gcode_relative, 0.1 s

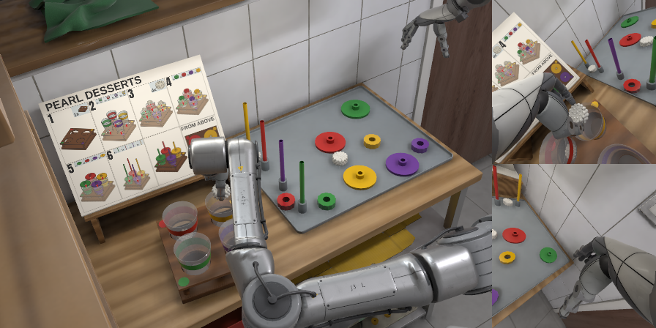R 674 -272 247, 0 0 -100, 94 34 0, 104, tips 9 -10 133, 25 112 135, 6 113 135, -11 113 131. L 632 466 169, 1 0 -100, -90 43 -1, 26, tips 14 -21 134, 16 -79 135, 7 -47 74, -11 -44 66. Base. Camera -228 864 1112, 64 -36 -68, -55 -83 -8

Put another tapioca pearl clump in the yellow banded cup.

T2 G91 G1 X0.7 Y0.3 Z-6.0 A0.0 B0.0 C0.0 S11.1
